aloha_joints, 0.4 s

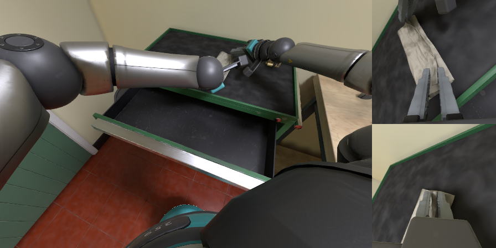R joints 49 74 -62 80 -117 15 -111, 567 -466 993, 88 -2 -47, -37 -65 -67, 13. L joints 88 -13 -106 81 -141 50 31, 435 -294 992, 56 -53 -63, -81 -18 -56, 13. Torso joints 285. Camera 77 -28 1324, 54 -22 -81, -38 -92 0
[1.539, -0.226, -1.856, 1.416, -2.460, 0.867, 0.533, 0.16, 0.848, 1.300, -1.085, 1.403, -2.038, 0.265, -1.929, 0.16, 0.285]

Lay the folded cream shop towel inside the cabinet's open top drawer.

[1.543, -0.242, -1.845, 1.421, -2.452, 0.890, 0.541, 0.25, 0.849, 1.331, -1.090, 1.424, -2.018, 0.275, -1.935, 0.25, 0.285]
